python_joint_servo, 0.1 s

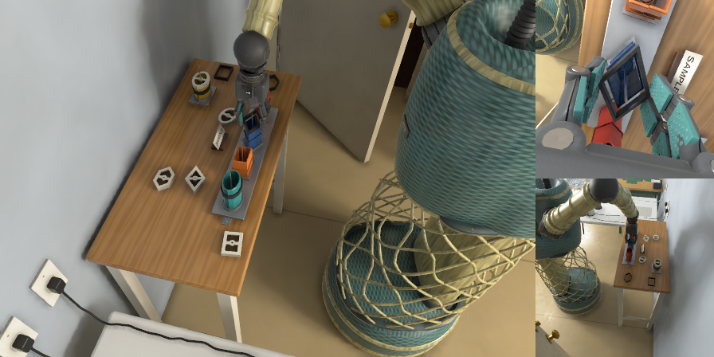R joints 138 27 32 126 -64 -45 -10, 582 -126 955, 1 1 -100, 97 -23 0, 53. Torso joints 630. Base. Camera 539 725 1811, 0 -60 -80, -100 -1 1
arm.servo_j([2.415, 0.463, 0.567, 2.202, -1.117, -0.785, -0.181])
arm.gripper.move(0.053)
torso.move(0.630)
base.move(0.000, 0.000, 0.000)

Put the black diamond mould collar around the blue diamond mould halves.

arm.servo_j([2.407, 0.451, 0.556, 2.203, -1.132, -0.768, -0.166])
arm.gripper.move(0.046)
